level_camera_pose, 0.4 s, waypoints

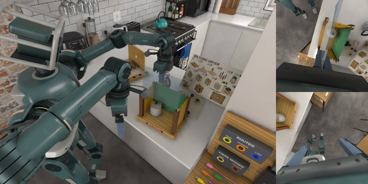R -60 461 394, 0 100 0, 4 0 -100, 110. L 120 509 694, -1 100 0, 59 0 81, 5. Base. Camera 899, 0 65 76, 100 0 0
R485615348500600500504500400110 L530627424499600500559500581005 B500500500

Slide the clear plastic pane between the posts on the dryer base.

L530628424500600501561499579000
